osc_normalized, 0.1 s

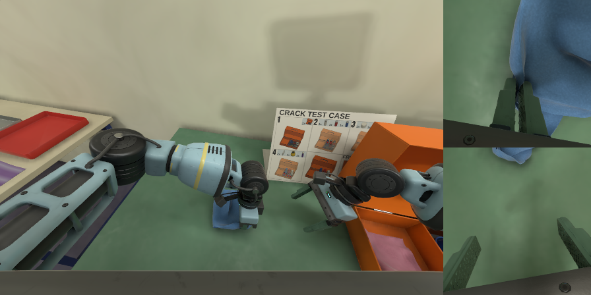R 340 -248 90, 0 47 -88, 100 2 1, 90. L 326 -74 22, -21 3 -98, 98 -8 -21, 6. Base. Head 0 44. Camera 148 0 549, 72 0 -70, 0 -100 0

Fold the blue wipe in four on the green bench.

[0.000, 0.000, 0.000, 0.000, 0.000, 0.000, -0.64, 0.010, 0.001, 0.000, 0.000, 0.000, 0.000, 0.98, 0.000, 0.000, 0.000, 0.000, 0.000]
